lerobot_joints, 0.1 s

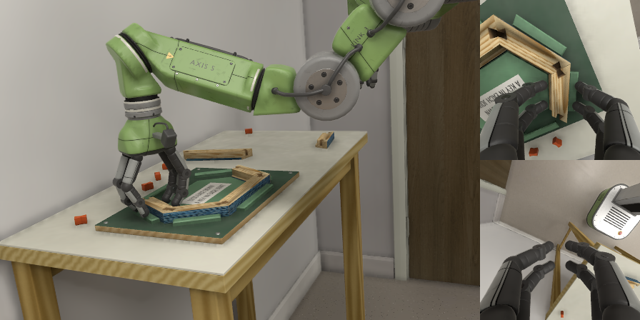R joints 55 -29 88 50 128 138 -45, 301 -510 111, 0 0 -100, -47 88 0, 17, tips 18 -17 147, 18 16 147, -18 16 146, -18 -17 147. L joints 14 -4 34 80 55 -142 -79, 473 299 33, 0 0 -100, 51 86 1, 42, tips 18 30 146, 18 -28 146, -18 -28 146, -18 29 146. Torso joints 781. Base. Camera -62 1024 326, 44 -86 -25, -90 -43 -9
{"right_j1.pos": 54.9, "right_j2.pos": -29.5, "right_j3.pos": 87.9, "right_j4.pos": 49.6, "right_j5.pos": 127.5, "right_j6.pos": 138.0, "right_j7.pos": -45.5, "right_grip.pos": 13, "right_thumb_x.pos": 18.4, "right_thumb_y.pos": -16.6, "right_thumb_z.pos": 146.6, "right_index_x.pos": 18.4, "right_index_y.pos": 16.1, "right_index_z.pos": 146.7, "right_middle_x.pos": -18.4, "right_middle_y.pos": 16.4, "right_middle_z.pos": 146.3, "right_ring_x.pos": -18.4, "right_ring_y.pos": -16.6, "right_ring_z.pos": 146.7, "left_j1.pos": 14.5, "left_j2.pos": -3.8, "left_j3.pos": 34.3, "left_j4.pos": 79.8, "left_j5.pos": 55.3, "left_j6.pos": -142.1, "left_j7.pos": -79.4, "left_grip.pos": 33, "left_thumb_x.pos": 18.4, "left_thumb_y.pos": 30.4, "left_thumb_z.pos": 146.5, "left_index_x.pos": 18.4, "left_index_y.pos": -27.7, "left_index_z.pos": 146.3, "left_middle_x.pos": -18.4, "left_middle_y.pos": -28.0, "left_middle_z.pos": 146.5, "left_ring_x.pos": -18.4, "left_ring_y.pos": 29.2, "left_ring_z.pos": 146.1, "t1.pos": 781.1, "forward.pos": 0.0, "left.pos": 0.0, "turn_left.pos": 0.0}

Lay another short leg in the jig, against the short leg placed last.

{"right_j1.pos": 54.9, "right_j2.pos": -29.5, "right_j3.pos": 87.9, "right_j4.pos": 49.6, "right_j5.pos": 127.5, "right_j6.pos": 138.0, "right_j7.pos": -45.5, "right_grip.pos": 13, "right_thumb_x.pos": 18.4, "right_thumb_y.pos": -16.9, "right_thumb_z.pos": 147.0, "right_index_x.pos": 18.4, "right_index_y.pos": 16.4, "right_index_z.pos": 146.8, "right_middle_x.pos": -18.4, "right_middle_y.pos": 17.0, "right_middle_z.pos": 146.9, "right_ring_x.pos": -18.4, "right_ring_y.pos": -16.6, "right_ring_z.pos": 147.0, "left_j1.pos": 14.5, "left_j2.pos": -4.0, "left_j3.pos": 35.0, "left_j4.pos": 79.6, "left_j5.pos": 55.9, "left_j6.pos": -142.8, "left_j7.pos": -78.8, "left_grip.pos": 34, "left_thumb_x.pos": 18.4, "left_thumb_y.pos": 29.6, "left_thumb_z.pos": 146.5, "left_index_x.pos": 18.4, "left_index_y.pos": -28.9, "left_index_z.pos": 146.3, "left_middle_x.pos": -18.4, "left_middle_y.pos": -28.8, "left_middle_z.pos": 146.4, "left_ring_x.pos": -18.4, "left_ring_y.pos": 33.1, "left_ring_z.pos": 146.1, "t1.pos": 781.1, "forward.pos": 0.0, "left.pos": 0.0, "turn_left.pos": 0.0}
